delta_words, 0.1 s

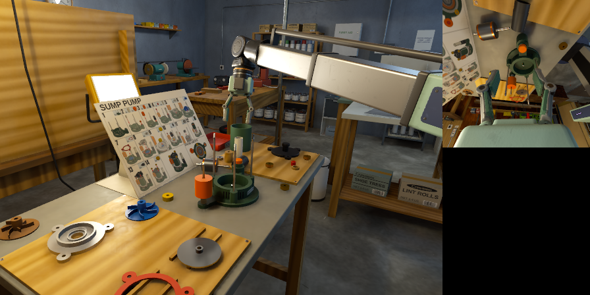R 55 214 919, -11 96 -26, 96 3 -27, 62. Base. Camera 406, 1 32 95, 100 -2 0

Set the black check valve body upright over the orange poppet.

R right 15 down 46 away 32 tipnear 3 cw 9 tipright 1 B500500500
